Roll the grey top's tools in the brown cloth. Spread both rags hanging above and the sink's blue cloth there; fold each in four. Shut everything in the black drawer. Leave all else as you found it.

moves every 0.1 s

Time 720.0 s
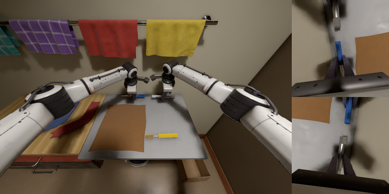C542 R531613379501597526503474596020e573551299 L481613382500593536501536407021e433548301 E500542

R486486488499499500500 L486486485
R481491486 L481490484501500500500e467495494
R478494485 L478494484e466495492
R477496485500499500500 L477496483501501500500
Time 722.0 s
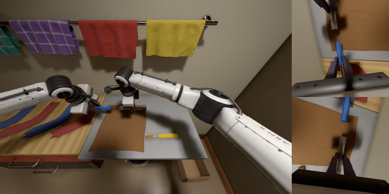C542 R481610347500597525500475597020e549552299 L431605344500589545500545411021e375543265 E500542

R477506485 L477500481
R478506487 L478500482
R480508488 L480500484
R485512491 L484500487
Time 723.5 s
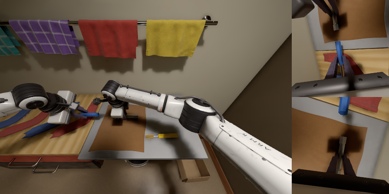C542 R469620340500597525500475597024e539556295 L418605333500590545500545410021e367541248 E500542

hold
hold
hold
hold
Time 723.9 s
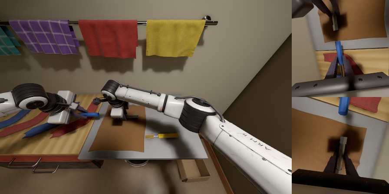C542 R469620340500597525500475597031e539556295 L418605333500589545500545411021e367541248 E500542

hold
R501495499 L501499500501500500500
R502489498500499500503 L502499499502500500500
R502483497 L503498499503499500500
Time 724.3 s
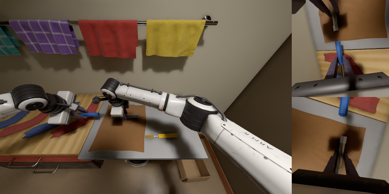C542 R470617340500597526499474597031e540556296 L419605333500589546501546411021e367541248 E500542

R503479495 L505498499503499500500
R507480494 L508499500503500500500
R513483493498499500504 L513500500503500500500
R519489491496499500500e520495506 L517500499
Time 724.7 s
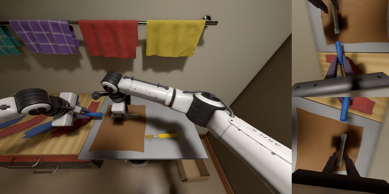C542 R474608337499597524498476597035e544553298 L423605333500586550501550414021e367541249 E500542

R524494489495500500500 L521501499
R527497488495500500500 L523501499
R527498488495499500500 L523501499
R526498488494499499500 L523501499
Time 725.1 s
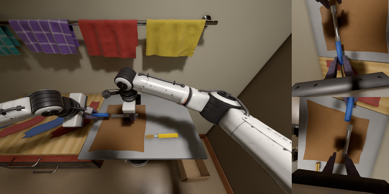C542 R485607332499599517497483598035e556553299 L433605333499586550501550414021e370543256 E500542

R526498488494499499500 L523502499e511503520
R527498488494500499500 L523502499e511502520
R527498488495500500503 L524501499e512503520
R526498488495499500500e526494500 L523501499
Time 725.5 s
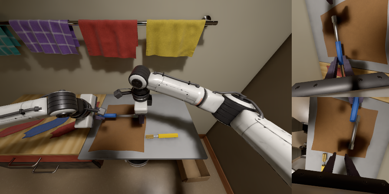C542 R497606326499600509497491599035e567555299 L444606332499586550501550414021e375545265 E500542

R527497488494499499500e525489500 L523502499
R527497488494500499500e525491498 L523502499
R526498488495500500500e526490497 L523502499
R525501487496499500500e527493495 L524504499
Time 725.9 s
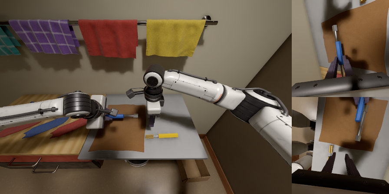C542 R509605321499600502496498600038e579551298 L454607332499586550501550414021e382547274 E500542

R525503486 L524506500
R524505485498500499500 L524507500
R523507484 L524508500
R521507486 L522508500
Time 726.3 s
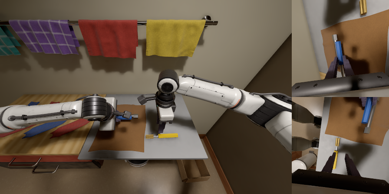C542 R519607314500600500495500600038e590552294 L465610332499586550501550414021e391551282 E500542

R518506487 L520507500
R514505489 L516506500
R511504492 L512504500
R506502496 L507502500
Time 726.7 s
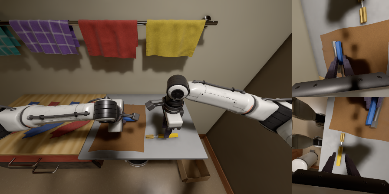C542 R525609310500600500496500600038e597553291 L471613332499586550501550414021e397554286 E500542

hold
hold
hold
R500502500 L500500500
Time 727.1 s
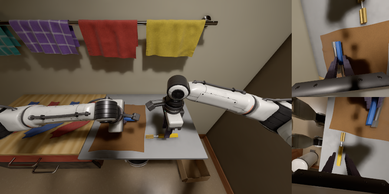C542 R525610310500600500496500600038e597553291 L471613332499586550501550414021e397554286 E500542

R500504500 L500502501
R499507499 L500503502
R499508499500500500497 L500504502500501500500
R499509499 L500505501
